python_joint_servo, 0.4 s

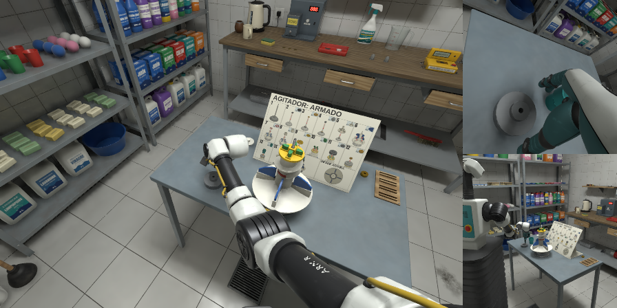R joints 44 -4 50 6 -57 -15, 668 -161 72, 0 0 -100, 97 26 0, 96, tips 15 -9 124, 24 104 125, 6 103 125, -10 40 66, -21 39 59. Torso joints 348. Base. Head -18 42. Camera 90 -28 733, 68 -23 -70, -31 -95 1
arm.servo_j([0.772, -0.076, 0.881, 0.098, -0.991, -0.259])
arm.gripper.move(0.096)
arm.move_thumb(0.015, -0.009, 0.124)
arm.move_index(0.024, 0.104, 0.125)
arm.move_middle(0.006, 0.103, 0.125)
arm.move_ring(-0.010, 0.040, 0.066)
arm.move_little(-0.021, 0.039, 0.059)
torso.move(0.348)
base.move(0.000, 0.000, 0.000)
head.move(-0.313, 0.734)

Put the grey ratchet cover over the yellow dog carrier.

arm.servo_j([0.782, -0.086, 0.788, 0.091, -0.909, -0.259])
